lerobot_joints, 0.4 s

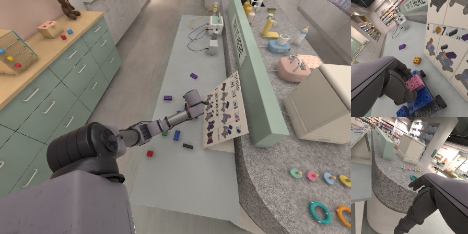R joints -33 81 136 32 -29 52, 411 -302 191, 11 24 -96, 94 30 18, 96, tips 15 -12 123, 26 105 124, 5 106 125, -16 106 122, -40 102 103. L joints 11 27 92 -6 -85 61, 493 524 78, 1 1 -100, -47 -88 -1, 30, tips 15 -25 124, 23 -71 125, 5 -70 125, -12 -43 56, -28 -40 51. Torso joints 520. Base. Head 68 57. Camera 186 65 770, 20 50 -84, 93 -37 0
{"right_j1.pos": -33.1, "right_j2.pos": 81.3, "right_j3.pos": 136.2, "right_j4.pos": 31.5, "right_j5.pos": -29.4, "right_j6.pos": 52.4, "right_grip.pos": 100, "right_thumb_x.pos": 15.0, "right_thumb_y.pos": -12.1, "right_thumb_z.pos": 123.1, "right_index_x.pos": 25.9, "right_index_y.pos": 105.4, "right_index_z.pos": 124.4, "right_middle_x.pos": 5.0, "right_middle_y.pos": 106.3, "right_middle_z.pos": 125.3, "right_ring_x.pos": -16.1, "right_ring_y.pos": 106.2, "right_ring_z.pos": 121.7, "right_little_x.pos": -39.7, "right_little_y.pos": 102.0, "right_little_z.pos": 103.2, "left_j1.pos": 11.1, "left_j2.pos": 26.6, "left_j3.pos": 92.1, "left_j4.pos": -6.2, "left_j5.pos": -84.7, "left_j6.pos": 60.8, "left_grip.pos": 31, "left_thumb_x.pos": 14.6, "left_thumb_y.pos": -25.3, "left_thumb_z.pos": 124.3, "left_index_x.pos": 22.6, "left_index_y.pos": -70.7, "left_index_z.pos": 125.3, "left_middle_x.pos": 5.0, "left_middle_y.pos": -70.5, "left_middle_z.pos": 125.2, "left_ring_x.pos": -11.8, "left_ring_y.pos": -43.3, "left_ring_z.pos": 55.8, "left_little_x.pos": -27.7, "left_little_y.pos": -40.1, "left_little_z.pos": 51.0, "t1.pos": 519.6, "forward.pos": 0.0, "left.pos": 0.0, "turn_left.pos": 0.0, "pan.pos": 68.2, "tilt.pos": 57.2}

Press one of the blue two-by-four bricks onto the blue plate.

{"right_j1.pos": -32.9, "right_j2.pos": 80.9, "right_j3.pos": 136.3, "right_j4.pos": 31.9, "right_j5.pos": -29.7, "right_j6.pos": 51.8, "right_grip.pos": 100, "right_thumb_x.pos": 15.0, "right_thumb_y.pos": -12.0, "right_thumb_z.pos": 123.1, "right_index_x.pos": 25.9, "right_index_y.pos": 105.4, "right_index_z.pos": 124.4, "right_middle_x.pos": 5.0, "right_middle_y.pos": 106.3, "right_middle_z.pos": 125.3, "right_ring_x.pos": -16.1, "right_ring_y.pos": 106.2, "right_ring_z.pos": 121.8, "right_little_x.pos": -39.7, "right_little_y.pos": 102.0, "right_little_z.pos": 103.2, "left_j1.pos": 11.3, "left_j2.pos": 28.2, "left_j3.pos": 96.8, "left_j4.pos": -4.5, "left_j5.pos": -89.6, "left_j6.pos": 60.4, "left_grip.pos": 57, "left_thumb_x.pos": 14.5, "left_thumb_y.pos": -11.2, "left_thumb_z.pos": 124.2, "left_index_x.pos": 23.9, "left_index_y.pos": -83.4, "left_index_z.pos": 125.3, "left_middle_x.pos": 5.0, "left_middle_y.pos": -84.2, "left_middle_z.pos": 125.2, "left_ring_x.pos": -11.8, "left_ring_y.pos": -40.0, "left_ring_z.pos": 63.3, "left_little_x.pos": -26.7, "left_little_y.pos": -37.9, "left_little_z.pos": 57.3, "t1.pos": 519.7, "forward.pos": 0.0, "left.pos": -0.1, "turn_left.pos": 0.0, "pan.pos": 68.1, "tilt.pos": 57.2}
